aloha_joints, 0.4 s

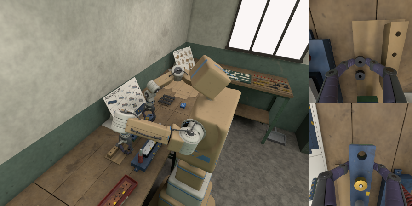R joints 104 0 -125 73 -60 22 -19, 450 -118 56, 0 -1 -100, -100 -6 0, 42, tips 0 -28 145, 0 31 146. L joints 101 22 -123 93 -61 7 -15, 413 223 25, 0 0 -100, 100 7 0, 23, tips 0 19 147, 0 -20 147. Torso joints 498. Base. Camera -93 849 938, 39 -74 -55, -86 -50 7
[1.771, 0.383, -2.147, 1.626, -1.056, 0.129, -0.266, 0.18, 0.000, 0.019, 0.147, 0.000, -0.020, 0.147, 1.816, 0.001, -2.176, 1.266, -1.056, 0.382, -0.335, 0.34, 0.000, -0.028, 0.145, 0.000, 0.031, 0.146, 0.498, 0.000, 0.000, 0.000]

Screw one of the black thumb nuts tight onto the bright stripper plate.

[1.803, 0.392, -2.131, 1.658, -1.080, 0.144, -0.248, 0.03, 0.000, -0.012, 0.129, 0.000, 0.024, 0.119, 1.817, 0.002, -2.175, 1.268, -1.056, 0.382, -0.335, 0.22, 0.000, 0.013, 0.124, 0.000, -0.027, 0.109, 0.498, 0.000, 0.000, 0.000]
